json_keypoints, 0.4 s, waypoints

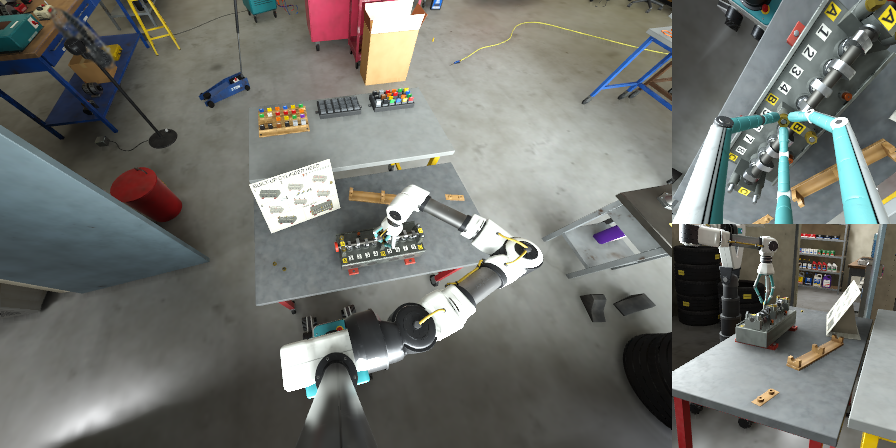R 384 -330 184, 0 0 -100, 100 5 0, 16, tips 0 -14 200, 12 7 200, -13 7 200. Base. Camera 43 -25 1139, 45 -10 -89, -23 -97 0
{"arm": {"points": [384.3, -330.1, 304.5, 366.6, -330.6, 184.5, 402.3, -328.9, 184.5], "thumb": [0.0, -14.3, 199.7], "index": [12.1, 7.0, 199.8], "middle": [-12.7, 7.2, 199.5]}, "base": [0.0, 0.0, 0.000]}

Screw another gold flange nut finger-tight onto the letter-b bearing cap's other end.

{"arm": {"points": [384.5, -330.4, 304.5, 374.5, -329.4, 184.5, 394.6, -330.2, 184.5], "thumb": [0.0, -2.5, 196.0], "index": [-2.3, -2.1, 194.3], "middle": [0.8, -0.9, 194.0]}, "base": [0.0, -0.1, 0.000]}
